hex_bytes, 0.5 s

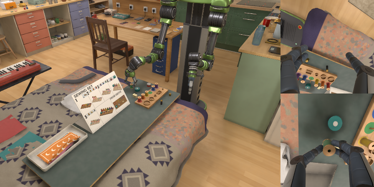R -88 960 1540, 7 100 -3, 95 -7 -32, 19, tips 0 -17 143, 12 19 146, -12 19 146. L 372 865 1332, -1 100 -1, -25 -1 -97, 100, tips 0 59 146, 12 -58 146, -12 -58 146. Base. Camera 1042, -1 56 83, 100 1 0

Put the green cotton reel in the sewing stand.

89FB687E27B97E77FFF6F800800800800800800800800800800800800800800800353800800800800800800800800800800800800
